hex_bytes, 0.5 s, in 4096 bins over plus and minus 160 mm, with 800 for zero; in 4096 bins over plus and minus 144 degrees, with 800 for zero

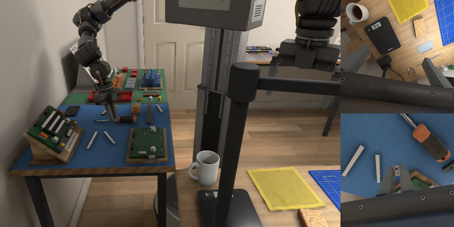R -243 522 945, 18 97 -13, 58 0 81, 12. L 298 227 525, 0 100 0, 81 0 -59, 110. Camera 590, 1 47 88, 100 -2 0

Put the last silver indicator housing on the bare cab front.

2D1A15964798803646FFF800800800800800800000
